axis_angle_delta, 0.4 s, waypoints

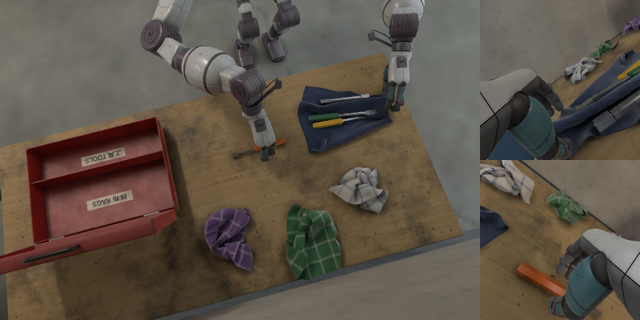R 887 -286 838, -1 -2 -100, 100 -2 -1, 45, tips 21 25 153, 30 90 155, 5 90 154. L 867 189 836, 44 -15 -89, -84 29 -46, 55, tips 21 -23 153, 30 -98 155, 6 -98 154. Base. Camera 1279 -448 2020, -29 5 -96, 30 95 -4

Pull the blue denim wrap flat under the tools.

right position: 0.0 0.0 0.0; gripper: 4.5; thumb: 0.0 0.0 0.0; index: 0.0 0.0 0.0; middle: 0.0 0.0 0.0
left position: -2.7 0.8 -0.9; rotation: 0.09 0.38 0.92 3.8; gripper: 6.6; thumb: 0.0 1.1 0.0; index: 0.0 0.0 0.0
